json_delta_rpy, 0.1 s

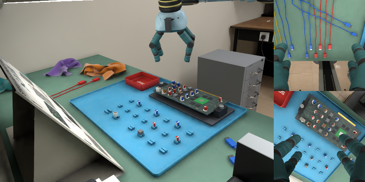R 446 -319 188, -14 -10 -98, -60 80 0, 68, tips 19 -41 131, 19 43 131, -19 43 131, -19 -43 131. L 489 103 267, 0 0 -100, 0 -100 0, 112, tips 19 66 131, 19 -66 131, -19 -66 131, -19 66 131. Base. Camera 890 139 381, -50 -75 -43, -81 58 -9

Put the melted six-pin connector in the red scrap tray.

{"right": {"position": {"x": -0.2, "y": -7.4, "z": -9.4}, "rotation": {"roll": -1.5, "pitch": 1.2, "yaw": 7.5}, "grip": 0.42, "thumb": {"thumb_x": 0.0, "thumb_y": 3.4, "thumb_z": 0.1}, "index": {"index_x": 0.0, "index_y": -2.7, "index_z": 0.1}, "middle": {"middle_x": 0.0, "middle_y": -2.7, "middle_z": 0.1}, "ring": {"ring_x": 0.0, "ring_y": 2.7, "ring_z": 0.1}}}
